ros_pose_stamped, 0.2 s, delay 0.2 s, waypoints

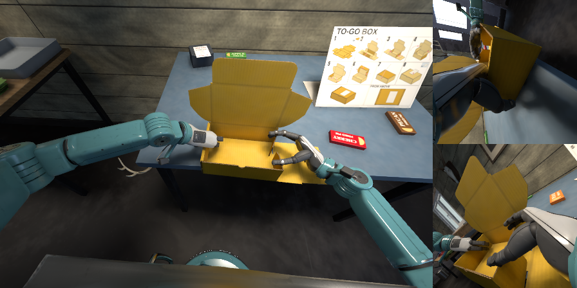R 469 -154 886, 0 99 -12, 99 1 12, 84, tips 16 -3 125, 21 96 126, 4 96 125. L 521 61 830, 59 -2 -81, 4 100 0, 26, tips 15 -26 124, 21 -67 126, 4 -67 125. Base. Head 4 54. Camera 152 6 1324, 59 4 -81, 7 -100 0
right_pose: {position: {x: 0.4687, y: -0.1542, z: 0.8855}, orientation: {x: -0.499, y: -0.559, z: -0.496, w: 0.439}}
right_gripper: {position: 0.0839}
right_thumb: {thumb_x: 0.0155, thumb_y: -0.0030, thumb_z: 0.1246}
right_index: {index_x: 0.0208, index_y: 0.0957, index_z: 0.1256}
right_middle: {middle_x: 0.0042, middle_y: 0.0961, middle_z: 0.1254}
left_pose: {position: {x: 0.5208, y: 0.0609, z: 0.8298}, orientation: {x: 0.020, y: 0.951, z: -0.006, w: 0.308}}
left_gripper: {position: 0.0258}
left_thumb: {thumb_x: 0.0145, thumb_y: -0.0261, thumb_z: 0.1244}
left_index: {index_x: 0.0214, index_y: -0.0666, index_z: 0.1257}
left_middle: {middle_x: 0.0042, middle_y: -0.0672, middle_z: 0.1254}
base: {forward: 0.0000, left: 0.0000, turn_left: 0.000}
head: {pan: 0.070, tilt: 0.942}

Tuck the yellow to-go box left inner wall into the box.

right_pose: {position: {x: 0.4681, y: -0.1535, z: 0.8782}, orientation: {x: -0.496, y: -0.559, z: -0.501, w: 0.436}}
right_gripper: {position: 0.0878}
right_thumb: {thumb_x: 0.0046, thumb_y: -0.0067, thumb_z: 0.1225}
right_index: {index_x: 0.0207, index_y: 0.0959, index_z: 0.1259}
right_middle: {middle_x: 0.0020, middle_y: 0.0966, middle_z: 0.1258}
left_pose: {position: {x: 0.5209, y: 0.0589, z: 0.8538}, orientation: {x: 0.019, y: 0.964, z: -0.006, w: 0.266}}
left_gripper: {position: 0.0403}
left_thumb: {thumb_x: 0.0155, thumb_y: -0.0188, thumb_z: 0.1245}
left_index: {index_x: 0.0214, index_y: -0.0742, index_z: 0.1256}
left_middle: {middle_x: 0.0042, middle_y: -0.0740, middle_z: 0.1254}
base: {forward: 0.0006, left: 0.0001, turn_left: 0.000}
head: {pan: 0.072, tilt: 0.942}
